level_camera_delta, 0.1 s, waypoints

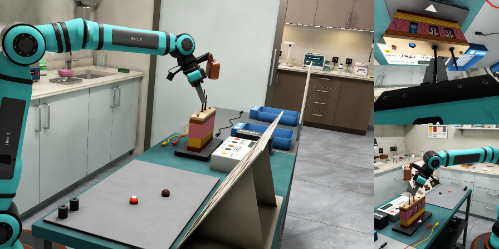R 90 276 1471, 47 88 5, -12 0 99, 5. Camera 480, 2 25 97, 100 -10 0

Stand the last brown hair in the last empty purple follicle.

R500524500500500499495
